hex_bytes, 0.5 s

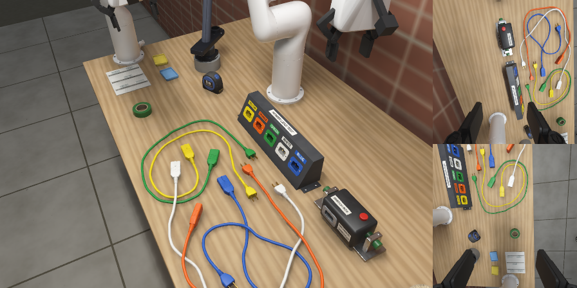R -222 396 882, 12 99 -6, -93 9 -35, 89. L 248 392 681, -5 100 -8, -97 -7 -23, 67. Camera 761, -4 69 73, 100 6 0

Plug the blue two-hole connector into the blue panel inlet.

8027FE8008008007FE0007C4B9DB7E85181274761C
